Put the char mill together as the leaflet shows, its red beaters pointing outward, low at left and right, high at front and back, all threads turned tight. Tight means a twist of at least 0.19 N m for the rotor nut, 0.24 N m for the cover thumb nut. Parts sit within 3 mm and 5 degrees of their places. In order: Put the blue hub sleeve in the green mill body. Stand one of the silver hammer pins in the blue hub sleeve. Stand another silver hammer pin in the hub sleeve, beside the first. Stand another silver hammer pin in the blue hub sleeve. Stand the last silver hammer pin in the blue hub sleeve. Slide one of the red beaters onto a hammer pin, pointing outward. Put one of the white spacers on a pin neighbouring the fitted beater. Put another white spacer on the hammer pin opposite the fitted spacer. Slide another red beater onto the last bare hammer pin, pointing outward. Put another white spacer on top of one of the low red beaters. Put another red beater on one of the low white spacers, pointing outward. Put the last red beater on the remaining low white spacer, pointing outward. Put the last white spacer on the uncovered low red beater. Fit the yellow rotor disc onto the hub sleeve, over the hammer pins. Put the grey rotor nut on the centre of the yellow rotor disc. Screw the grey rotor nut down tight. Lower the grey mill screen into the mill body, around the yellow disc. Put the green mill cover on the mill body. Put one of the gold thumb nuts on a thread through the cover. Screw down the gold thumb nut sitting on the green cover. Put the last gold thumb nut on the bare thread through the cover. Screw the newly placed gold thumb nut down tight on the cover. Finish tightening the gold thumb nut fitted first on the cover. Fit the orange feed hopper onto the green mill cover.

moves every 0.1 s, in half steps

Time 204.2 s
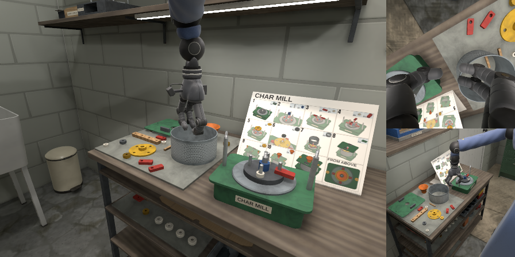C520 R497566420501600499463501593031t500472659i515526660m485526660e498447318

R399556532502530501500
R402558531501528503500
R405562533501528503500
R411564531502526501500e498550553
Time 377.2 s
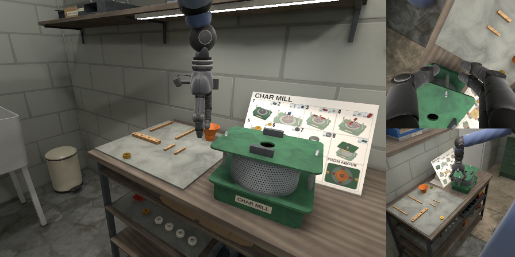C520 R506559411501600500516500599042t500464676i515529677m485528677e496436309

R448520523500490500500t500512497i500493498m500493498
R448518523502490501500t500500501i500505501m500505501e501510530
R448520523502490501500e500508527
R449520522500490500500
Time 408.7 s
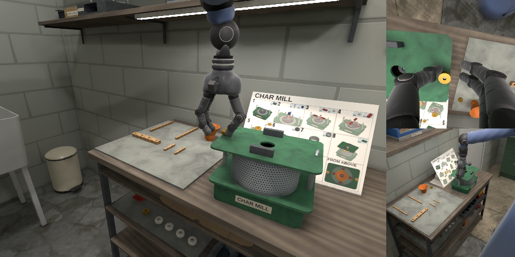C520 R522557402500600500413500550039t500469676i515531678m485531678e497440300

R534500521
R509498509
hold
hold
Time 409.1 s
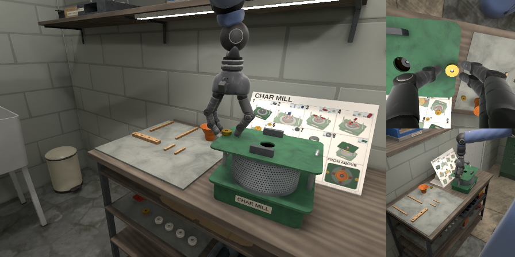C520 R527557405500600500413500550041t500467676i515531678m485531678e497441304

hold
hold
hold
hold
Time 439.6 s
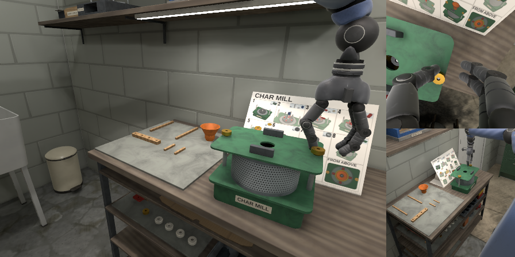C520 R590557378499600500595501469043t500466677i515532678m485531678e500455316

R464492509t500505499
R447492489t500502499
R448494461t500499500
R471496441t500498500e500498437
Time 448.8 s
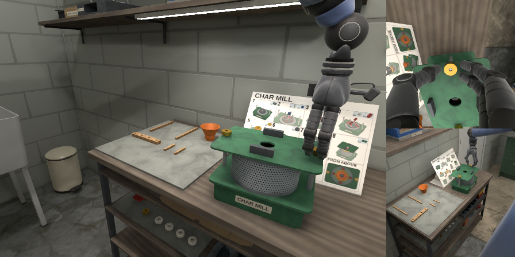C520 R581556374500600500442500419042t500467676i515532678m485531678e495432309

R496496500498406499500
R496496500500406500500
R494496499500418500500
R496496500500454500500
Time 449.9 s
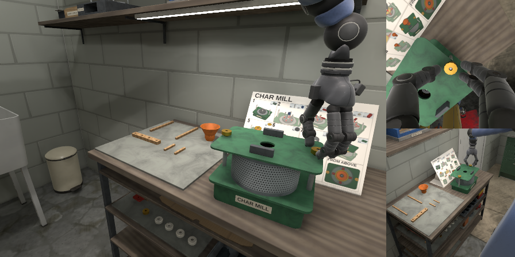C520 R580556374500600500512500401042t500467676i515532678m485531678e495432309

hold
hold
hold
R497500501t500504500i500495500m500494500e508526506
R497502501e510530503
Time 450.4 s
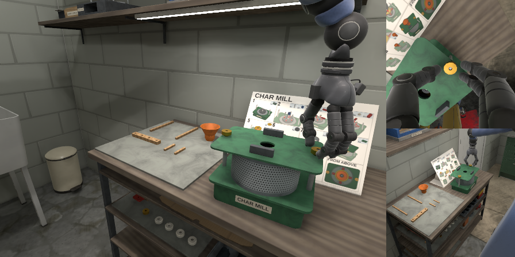C520 R580556373500600500512500401041t500468676i515531678m485530678e495433308

Rt500504500i500495500m500494500e507522508
R496498500500506500500t500504500i500495500m500494500
R496496500500536500500t500504500i500495500m500494500e513542497
R498496499500570500500t500504500i500495500m500494500
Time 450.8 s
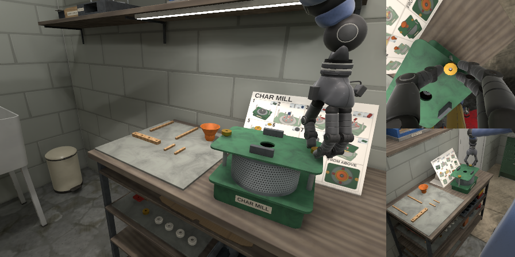C520 R580557374500600500501500400028t500473676i515524678m485523678e496437306

R499498497500586500500t500504500i500495500m500494500
R499498497500586500500t500499500i500495500m500494500
R496496498500586500500i500495500m500499500
R496498498500586500500i500495500m500499499
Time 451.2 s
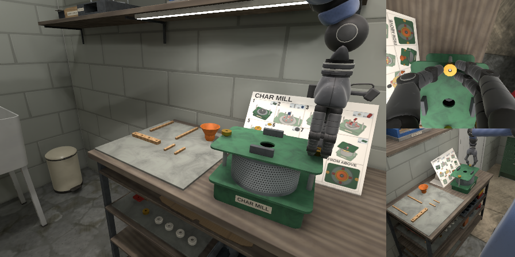C520 R580557373500600500440500420024t500472677i515519678m485519679e498443303

R498496499500586500500i500495500
R498498499500588500500t500505499i500497499m500493498
R498496499500588500500t500516495i500490496m500485495e504526509
R497496501500586500500t500526489i500482491m500476490
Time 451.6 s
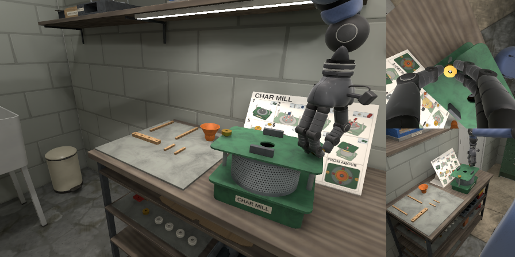C520 R581557373500600500403500474021t500474676i515515678m485520679e499448302

R496496498500586500500t500528487i500480490m500473488
R496496498500588500500t500527488i500481491m500471488
R496496498500588500500
R498496499501586498500i500484493m500470487e504520506
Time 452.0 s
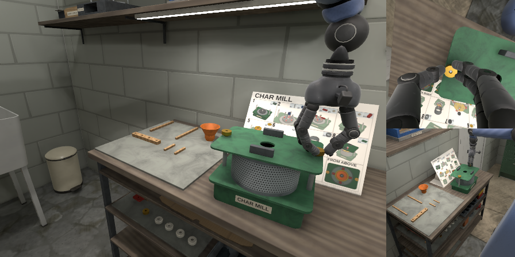C520 R580557373500600500408500539017t500477675i515512676m485521679e500453301

R498496499501584498500e502506510
R499498497500584500500e500504513
R499498497500584500500
R500498496500582500500e502512510
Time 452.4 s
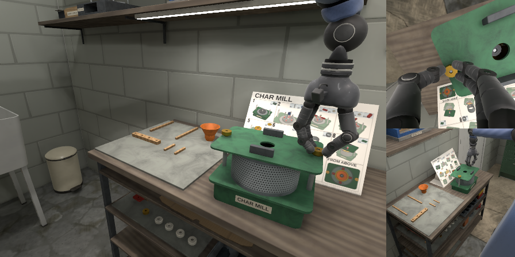C520 R580557373500600500449500586016t500478675i515512676m485521679e500454300

R500498496501582498500e502504510
R500498496501584498500t500524489m500468485e501498512
R501498494501584498500
R501498494500584500500e502510510
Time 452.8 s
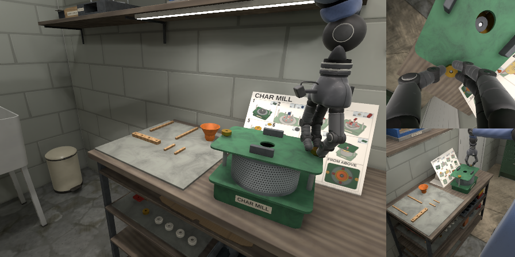C520 R579557374500600500509500600016t500478675i515512676m485522680e500453300

R502498492500584500500e499498511
R500498491500584500500e500500509
R501498489498566499500t500525489i500482492m500471488
R501498489498532499500
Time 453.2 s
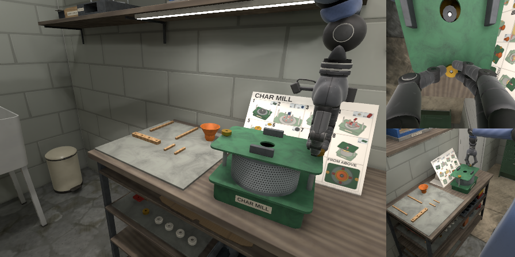C520 R579557374499600500561500579015t500479675i515512676m485522680e500453301

hold
R500500487499502497500
Ri500482492m500469487
hold
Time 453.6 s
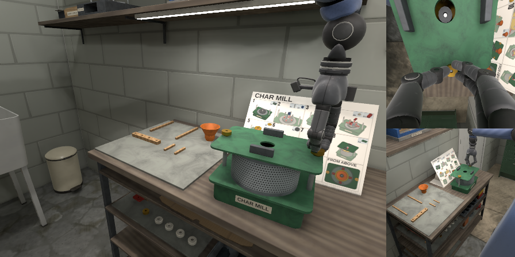C520 R579556374500600501564500577007t500487672i515511676m485522680e500453300

hold
Rt500513494i500485493m500472489
Rt500501500i500499498m500486494
Rt500487504i500514501m500502498
Rt500482504i500519501m500508498
Rt500479505i500520502m500507498
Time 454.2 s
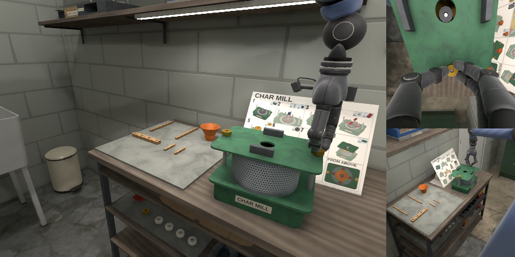C520 R579556374500600501565500576019t500480674i515517676m485526679e500453299

Rt500484504i500518503m500506499
Rt500496501i500518503
Rt500501500i500517504m500501500
Ri500504501m500499500
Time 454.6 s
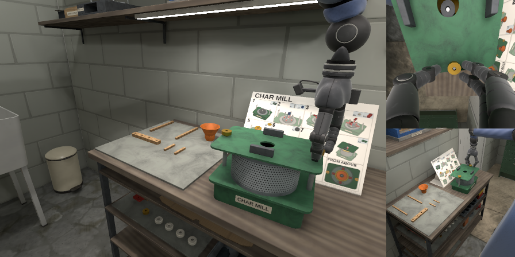C520 R580557372500600500565500576044t500467677i515536678m485531678e500453299

R494492504t500502500i500495500
Ri500492499e499494515
hold
Re500496518
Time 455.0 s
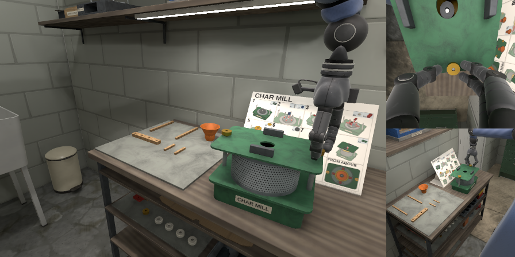C520 R580557372500600500565500576039t500469677i515531678m485530678e500451299

hold
hold
hold
hold
R496498503t500505500i500495500m500496500
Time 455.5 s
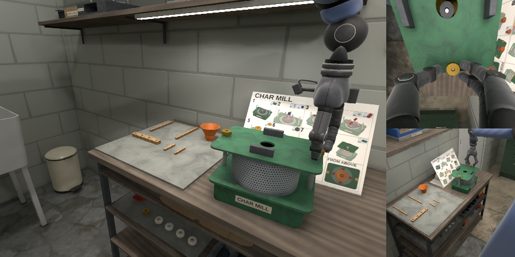C520 R580557372500600500565500576039t500469677i515530678m485530678e499450300

R496502507
Rt500505500i500495500m500496500
Rt500505500i500495500m500496500
Rt500505500i500495500m500496500
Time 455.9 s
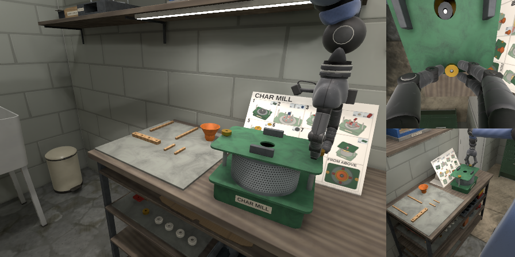C520 R580558373500600500565500576028t500475677i515524678m485526678e500451301

R496496500500504500500t500505500i500495500m500496500
R497496501502522501500t500501500i500499500m500496500e502508514
R497496501502544501500t500506498i500496499m500497499e501502516
R495496502500554500500t500517493i500488496m500489496
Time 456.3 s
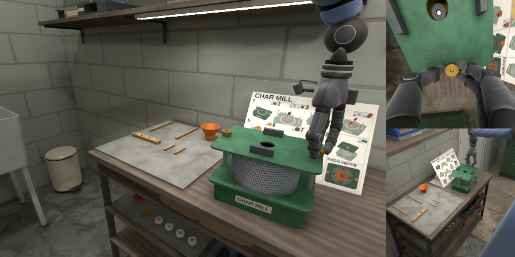C520 R580558373499600500577500564023t500477677i515522678m485523678e499450301

R495496502500552500500t500527487i500480492m500481493e503512513
R497496501501532498500t500530486i500478491m500479492
Rt500526488i500482493
R499496497500502500500t500528486i500481492m500478491
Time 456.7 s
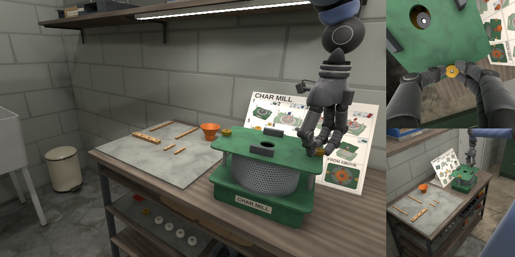C520 R580558374500600500590500544019t500480676i515519677m485523677e500451301

hold
hold
R498494499500514500500
R498494499500528500500
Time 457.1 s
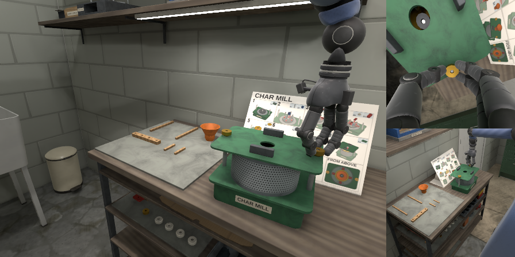C520 R580558374500600500592500540018t500480676i515519677m485522677e500451301

R498496499500534500500e500504513
R498494499500534500500e497492514
R499494497500522500500
hold
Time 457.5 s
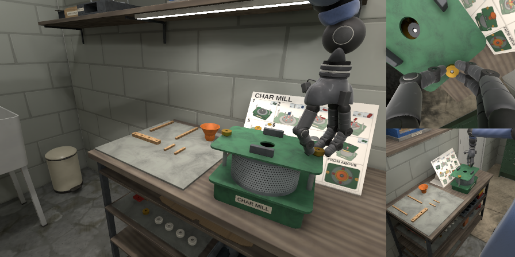C520 R580558374499600500598500520018t500480676i515518677m485523677e499450302

hold
hold
hold
R499494497499520497500
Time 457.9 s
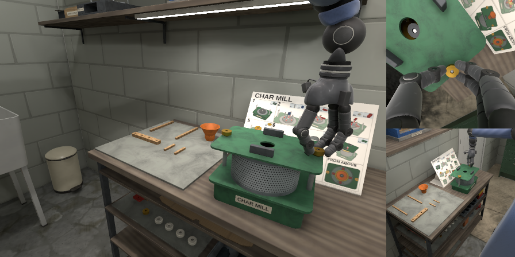C520 R580558374499600500598501519018t500480676i515518677m485523677e499450302

R499494497498540499500
R497496496500548500500
R497496496500544500500
R498494495500528500500
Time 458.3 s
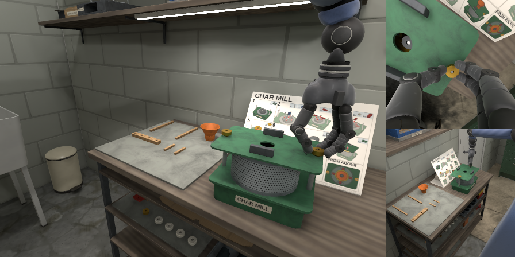C520 R580558375500600500599500490018t500480676i515518677m485523677e500452301

R498494495500512500500t500527487m500476490
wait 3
Rt500514495i500491497m500487496
Rt500501500i500499500m500499500
Rt500499500i500501500m500501500
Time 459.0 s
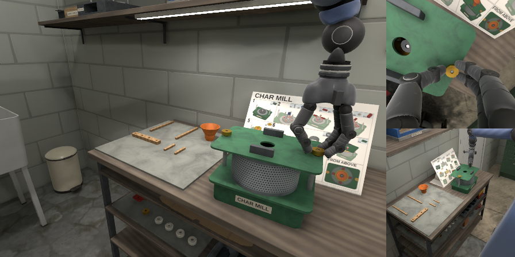C520 R580558375500600500599500485021t500478676i515519678m485524678e500452301

Rt500498500i500503500m500503500
R496496496t500497499i500503499m500503499
Rt500494499i500507499m500506500
Rt500492500i500508500m500503501
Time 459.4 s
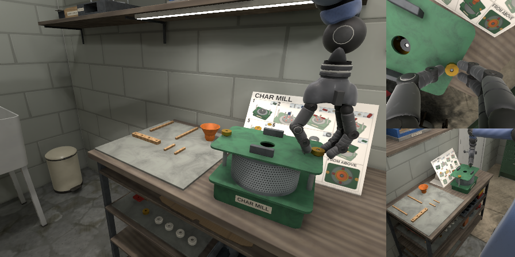C520 R580558374500600500599500484031t500473676i515525677m485529677e500453301

Rt500495501i500508501m500502501
Ri500503501
hold
hold
hold
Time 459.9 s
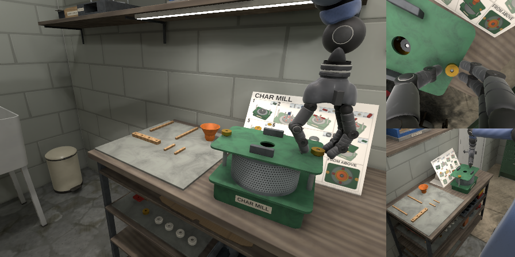C520 R580558374500600500599500484038t500469677i515530678m485530678e500453301

R497496501500460500500e497492514
R497496501500418500500
R496496498498402499500
R496498498499402497500e498486517
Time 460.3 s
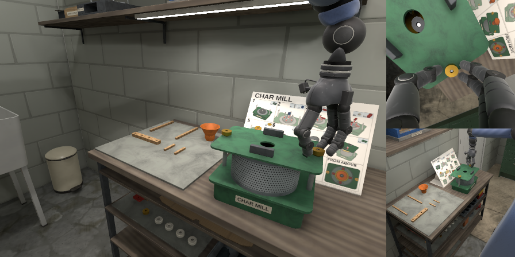C520 R580558374500600500591500541038t500469677i515530678m485530678e499449302

R498496499501428498500
R496496498500468500500
hold
hold
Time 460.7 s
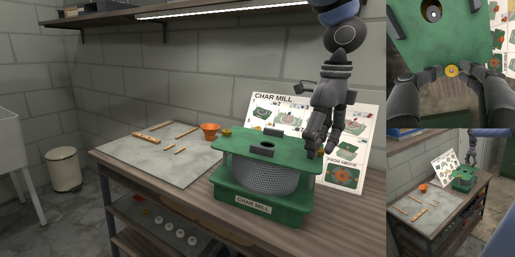C520 R580558374500600500579500561038t500469677i515530678m485530678e499447302

Rt500504500i500496500m500496500
Rt500505500i500495500m500495500
Rt500505500i500495500m500495500
R497496501t500505500i500495500m500495500
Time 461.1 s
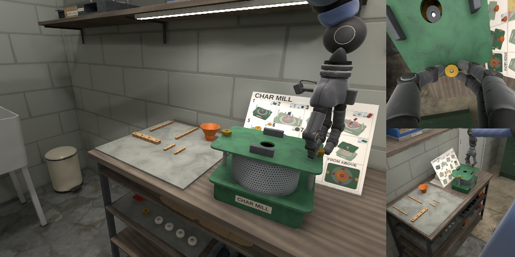C520 R580558374500600500579500561028t500474677i515525678m485525678e499447302

Rt500505500i500495500m500495500
Rt500501500i500495500m500495500
Ri500495500m500499500
Rt500505498i500497499m500496499
Rt500517494i500490496m500488496
Rt500527488i500482492m500480492
Rt500531485i500479491m500477490
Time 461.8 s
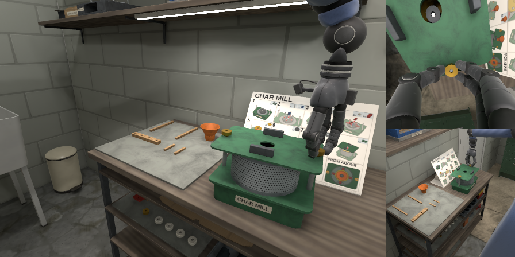C520 R580558374500600500579500561020t500478676i515519677m485521678e499447303

Rt500530486
hold
Rt500529487m500477491
hold
R497494501500516500500
R497496501500536500500
R497496501500544500500
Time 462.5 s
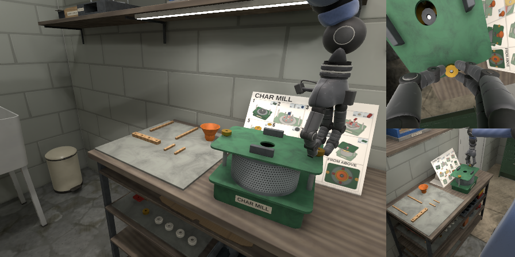C520 R580558374500600500586500550018t500478676i515518677m485521678e499448302

R497496501500546500500
R496496498501548498500e504514506
R496496498501548498500i500484493m500474489
R498496495500532500500
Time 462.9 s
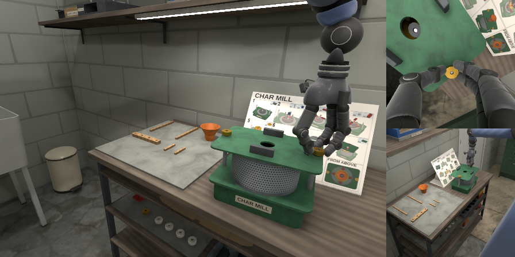C520 R580558375500600500598500519016t500480676i515513676m485524679e499450302

Rt500527487i500488495m500471488
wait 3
Rt500515494i500494498m500483494
Rt500501500i500499500m500498500
Rt500499500i500501500m500501500
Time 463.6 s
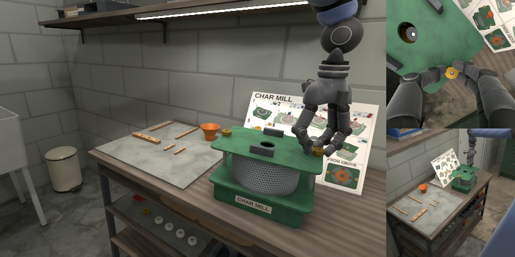C520 R580558375500600500599500515018t500479676i515514676m485525679e499450301

Rt500498500i500502500m500502500
Rt500497499i500503499m500503499
Rt500493500i500510500m500506500
Rt500489500i500514500m500506500
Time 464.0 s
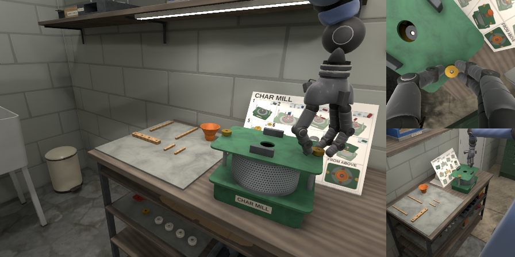C520 R580558374500600500599500514027t500474676i515520677m485528679e499450301

R496496498t500492501i500515501m500504500
hold
Ri500503501m500500499
Ri500499501
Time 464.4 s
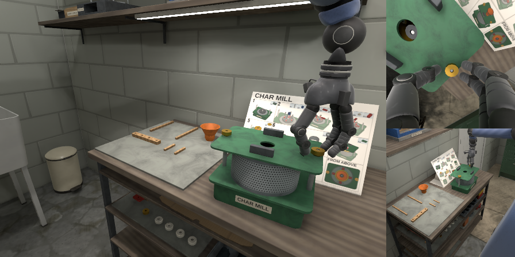C520 R580558374500600500599500514044t500467677i515534678m485532678e499450301

Rt500501500
Ri500498500
hold
R496494498
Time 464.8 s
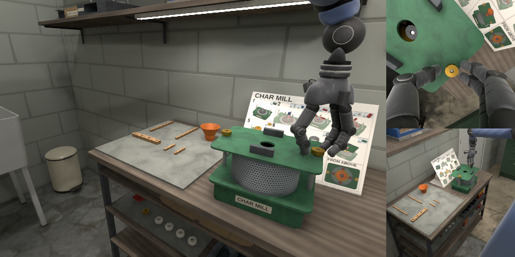C520 R580558374500600500599500514042t500467677i515532678m485532678e499450302

R496492500
R496488500500498500500
R495484502500492500500
R492482503500486500500
